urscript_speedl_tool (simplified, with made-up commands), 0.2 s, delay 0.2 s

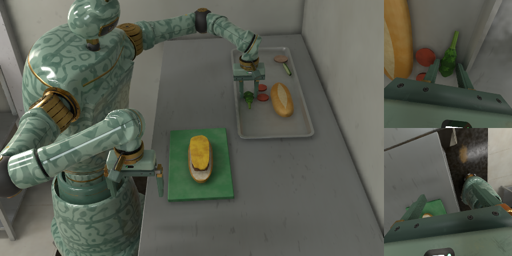R -186 816 807, 0 100 0, -100 0 6, 110. L 156 933 1399, 1 100 0, -100 1 4, 40. Base. Camera 1774, -4 61 79, 100 6 0

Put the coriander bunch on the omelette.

right: speedl(in_tool([0.000, 0.000, 0.000, 0.00, 0.00, 0.00]), a=5)
right: rq_move(0)
left: speedl(in_tool([0.000, 0.000, 0.000, 0.00, 0.00, 0.00]), a=5)
left: rq_move(169)
set_base([0.000, 0.000, 0.00])
